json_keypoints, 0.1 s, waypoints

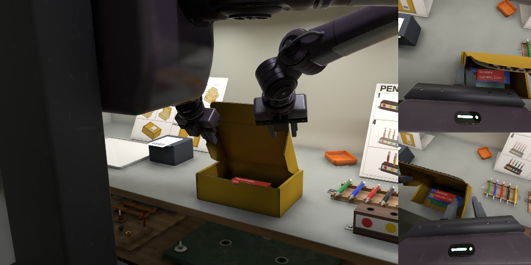R 445 -114 1013, 68 21 -70, 37 -92 8, 36. L 483 116 956, 65 0 -76, 0 -100 0, 2. Base. Camera -448 -498 1264, 79 56 -25, 57 -82 -5
{"right": {"points": [362.8, -140.0, 1096.9, 434.5, -88.3, 1011.0, 455.4, -140.1, 1015.5]}, "left": {"points": [405.4, 115.3, 1047.3, 482.9, 104.6, 955.7, 482.8, 126.7, 955.7]}, "base": [0.0, 0.0, 0.000]}

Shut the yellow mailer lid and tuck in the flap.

{"right": {"points": [357.4, -159.5, 1108.6, 422.6, -94.8, 1026.4, 453.6, -140.8, 1033.9]}, "left": {"points": [407.5, 115.9, 1048.4, 483.9, 105.8, 955.9, 483.9, 125.8, 955.9]}, "base": [0.1, -0.4, 0.000]}
